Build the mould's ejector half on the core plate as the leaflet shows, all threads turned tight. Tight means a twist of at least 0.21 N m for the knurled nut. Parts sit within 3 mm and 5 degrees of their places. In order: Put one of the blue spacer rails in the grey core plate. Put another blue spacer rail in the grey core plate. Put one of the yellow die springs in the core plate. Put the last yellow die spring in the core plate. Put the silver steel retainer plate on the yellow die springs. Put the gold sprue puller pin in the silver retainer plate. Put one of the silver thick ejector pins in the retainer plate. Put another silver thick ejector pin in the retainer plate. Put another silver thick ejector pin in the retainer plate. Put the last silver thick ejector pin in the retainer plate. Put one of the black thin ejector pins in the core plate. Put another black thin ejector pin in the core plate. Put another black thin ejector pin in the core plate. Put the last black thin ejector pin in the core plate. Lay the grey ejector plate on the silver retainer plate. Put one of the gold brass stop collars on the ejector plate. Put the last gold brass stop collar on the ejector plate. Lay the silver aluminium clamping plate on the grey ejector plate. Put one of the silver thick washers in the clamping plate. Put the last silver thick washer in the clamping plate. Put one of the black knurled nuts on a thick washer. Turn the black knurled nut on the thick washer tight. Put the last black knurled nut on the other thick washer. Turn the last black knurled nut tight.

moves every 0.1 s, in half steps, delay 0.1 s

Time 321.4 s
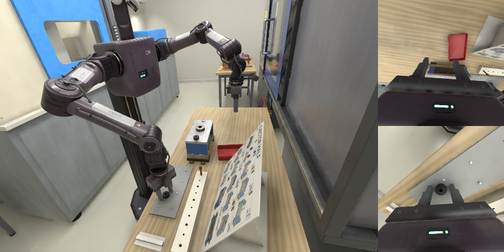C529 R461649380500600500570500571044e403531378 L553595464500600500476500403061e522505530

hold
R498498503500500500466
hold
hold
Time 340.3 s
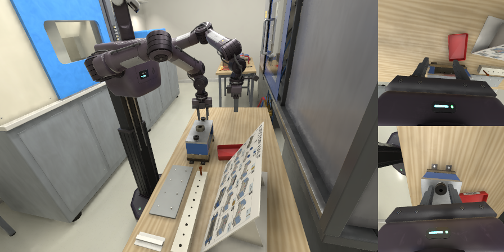C529 R510618485500600499600500502037e471508436 L553595465500600500476500403061e522506530

R496498499502392501500e500500500
R496498499502394501500e500500500
R498498499501392498500e501506498
R498500499501392498500e501506498
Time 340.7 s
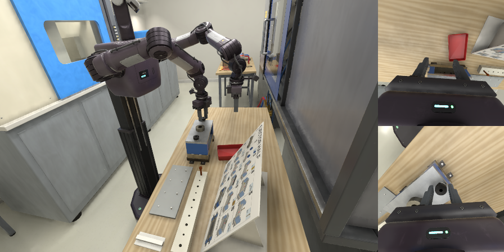C529 R510617485499600500566501575037e471507437 L553595465500600500476500403061e522506530

R496500499500392500500e500500503
R496498499500392500500e502504504
R497498500500392500500e500500500
R498498499500394500500e500500503
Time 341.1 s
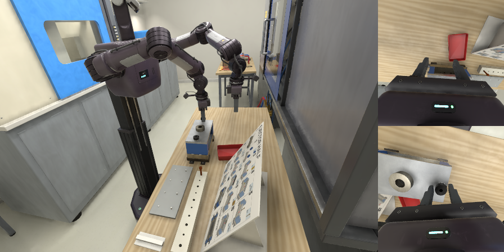C529 R510618485500600500489500599037e471507437 L553595465500600500476500403061e522506530

R496498499500394500500e500500500
R496498499500392500500e501504498
R498498499500392500500e501504498
R498498499500392500500e500502500
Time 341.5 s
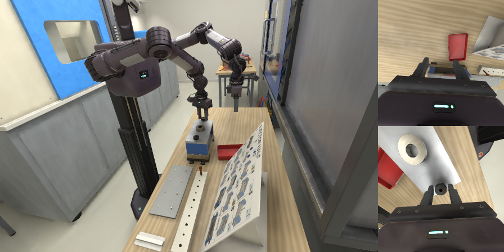C529 R510617485500600499419500559037e471506437 L553595465500600500476500403061e522506530

R497500500500392500500e500502500
R497500500500392500500e501506498
R497498500500394500500
R497498498502394501500
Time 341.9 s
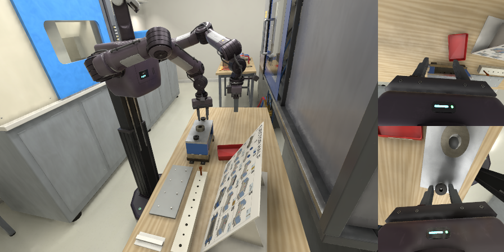C529 R510618486500600499402500481037e471507437 L553595465500600500476500403061e522506530

R497498498500420500500
R497498500500464500500
hold
hold
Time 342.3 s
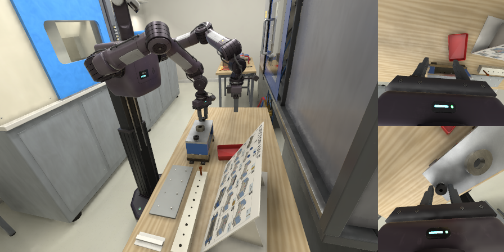C529 R510618486500600500428500431037e470502440 L553595465500600500476500403061e522506530

R497498498500502500485
hold
hold
hold
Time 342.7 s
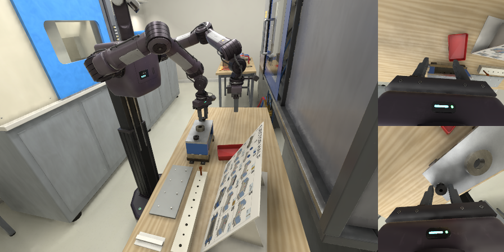C529 R510617485500600500427500431035e470502440 L553595465500600500476500403061e522506530

hold
R497500500500528500500
R497500500500572500500
R497500500500600500500
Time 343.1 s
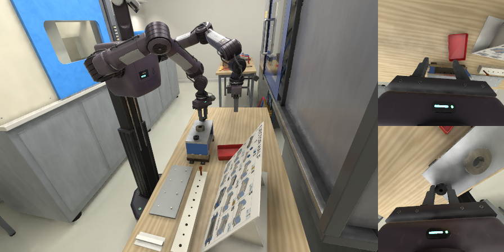C529 R510617485500600500422499438029e470503440 L553595465500600500476500403061e522506530

R497500500500606500500
R497500500498608499500
R497500500498608499500
R497500500501608498500
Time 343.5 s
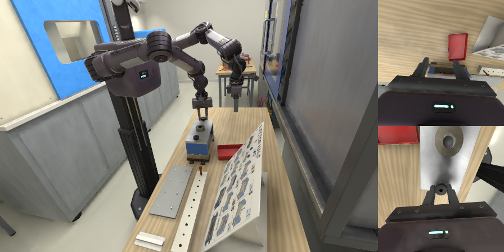C529 R510618485500600499401500512029e471510435 L553595465500600500476500403061e522506530

R497500500501606498500
R497500500500606500500
R497500500498608499500
R497500500498608499500e501514496
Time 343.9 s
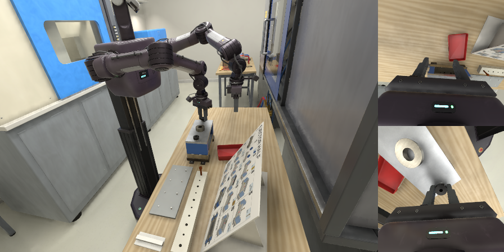C529 R510618485499600500441500581029e471518431 L553595465500600500476500403061e522506530

R497500500500606500500e500498503
R498500499498606499500e500502497
R498500499498608499500e500498500
R498500499500608500500e500500500
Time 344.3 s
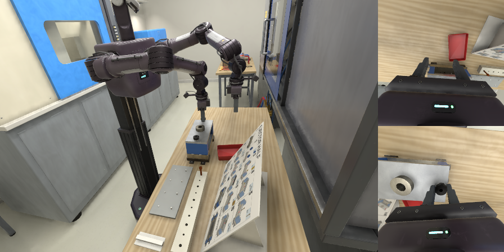C529 R510618485500600500520500598029e471521430 L553596465500600500476500403061e522506530

R498500499500608500500e500502500
R498500499498608499500e502500504
R498500499498608499500e502502501
R498500499500608500500e500500500
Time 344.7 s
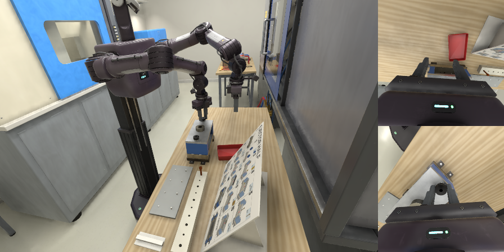C529 R510618486500600500585500552029e471520430 L553595465500600500476500403061e522506530

R498500499500606500500e500502497
R498500499500606500500e500500500
R498500499500608500500e500498503
R498500499500608500500e500506500
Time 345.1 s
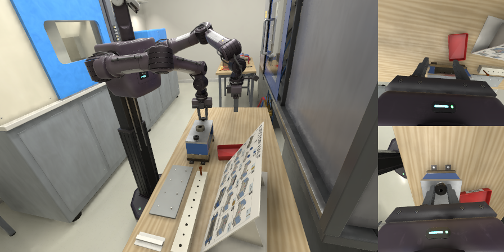C529 R510618486500600500596500472029e471520430 L553595465500600500476500403061e522506530

R496500499498606499500e502502504
R496500499498606499500e501506498
R496500499500608500500e500504500
R496500499500580500500
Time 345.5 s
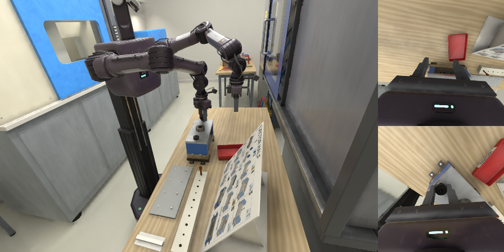C529 R510618485500600500545500411029e471521430 L553595465500600500476500403061e522505530

R496500499500534500500
Re500494503
hold
hold
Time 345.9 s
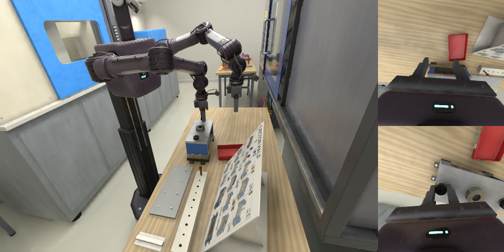C529 R510618485500600500510500401029e471520430 L553595465500600500476500403061e522506530

R497500500500500500510
R497500500500500500508
hold
hold
hold
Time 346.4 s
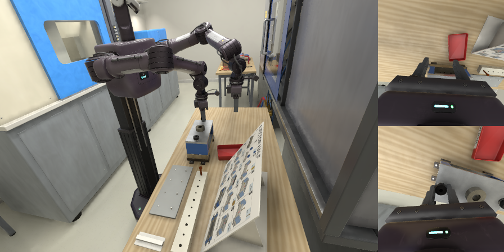C529 R510618485500600500510500401029e471520430 L553595465500600500476500403061e522506530

hold
hold
R496498499500470500500
R496498499500426500500
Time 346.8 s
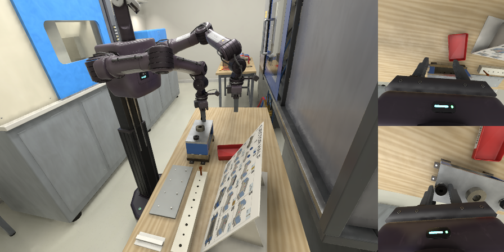C529 R510618486500600500513500401037e471520430 L553595465500600500476500403061e522506530

R497498498500400500500
R497498500500394500500e502468517
R497498500500392500500
R497498500500392500500
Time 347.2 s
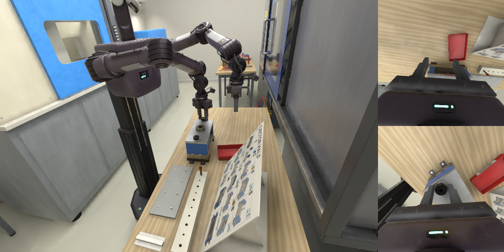C529 R510618485500600500577500437037e471515432 L553595465500600500476500403061e522506530

R497498500500392500500e498466522
R497498498501392498500
R497498498500392500500e499490507
R497498498500392500500e502504501
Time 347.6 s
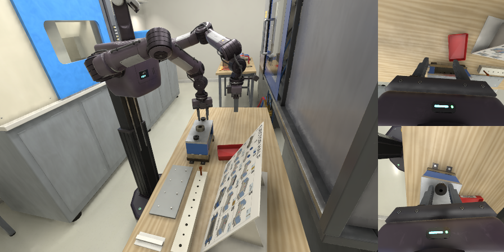C529 R510618485500600500599500515037e471507437 L553595465500600500476500403061e522506530

R498498499500394500500e501506498
R497500500500394500500e501506498
R497500500502392501500e500500503
R496498499500392500500e500498503
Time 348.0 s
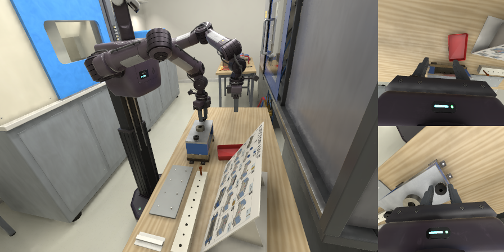C529 R510618486500600500556500583037e471507437 L553595465500600500476500403061e522506530

R497498500500392500500e500500500
R497498500500392500500e500500500
R498498499500392500500e500502500
R497498498500392500500e501506498
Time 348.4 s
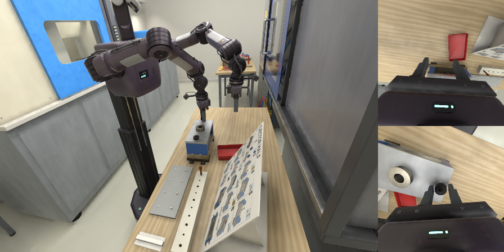C529 R510618486500600499476500597037e471507437 L553595465500600500476500403061e522506530

R496498499500392500500e501506496
R496500499502394501500e500500500
R497500500502394501500e500500503
R497498500500392500500e501506498
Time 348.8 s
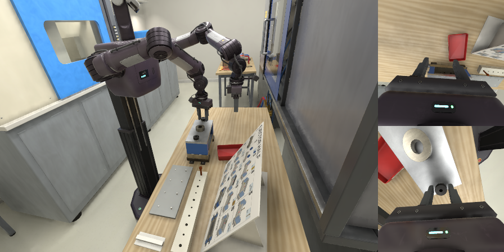C529 R510618485500600500413500548037e471507437 L553595465500600500476500403061e522506530

R497498500500392500500e501506498
R498498499500392500500e500502500
R497498498500392500500e500500500
R496498499500392500500
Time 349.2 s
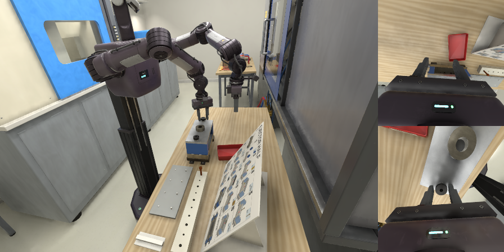C529 R510618485500600499405500468037e471507437 L553595465500600500476500403061e522506530

R497500500500422500500
R497500500500466500500
R497498500
hold
